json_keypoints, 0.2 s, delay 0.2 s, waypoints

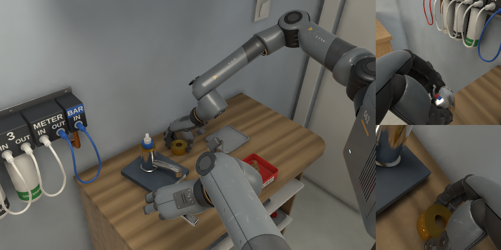R 589 -275 20, 0 1 -100, 97 -26 0, 48, tips 14 17 123, 27 81 125, 6 82 125, -15 77 121. L 557 97 183, 30 -50 -81, -85 -53 1, 32, tips 17 -22 123, 26 -71 124, 6 -70 125, -14 -43 57. Base. Camera 435 595 796, 11 -78 -61, -99 -16 2
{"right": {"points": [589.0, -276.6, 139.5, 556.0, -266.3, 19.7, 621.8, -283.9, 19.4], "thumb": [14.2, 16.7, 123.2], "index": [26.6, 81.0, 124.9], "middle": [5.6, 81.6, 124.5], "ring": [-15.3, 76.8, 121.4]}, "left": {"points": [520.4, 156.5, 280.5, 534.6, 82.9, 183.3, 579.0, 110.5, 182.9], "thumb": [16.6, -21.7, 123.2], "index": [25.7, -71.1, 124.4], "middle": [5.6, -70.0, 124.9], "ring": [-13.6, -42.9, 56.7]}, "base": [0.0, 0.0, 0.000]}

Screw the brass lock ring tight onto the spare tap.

{"right": {"points": [589.1, -276.6, 154.5, 563.1, -268.2, 34.7, 614.6, -282.0, 34.4], "thumb": [22.1, 61.5, 106.1], "index": [23.6, 49.0, 116.9], "middle": [5.6, 62.4, 119.5], "ring": [-15.3, 72.8, 121.4]}, "left": {"points": [518.3, 156.1, 280.7, 540.3, 86.3, 183.8, 572.2, 106.8, 183.7], "thumb": [23.2, -65.8, 103.1], "index": [23.7, -45.0, 115.5], "middle": [5.6, -47.2, 115.4], "ring": [-13.5, -43.0, 56.7]}, "base": [0.2, 0.0, 0.000]}
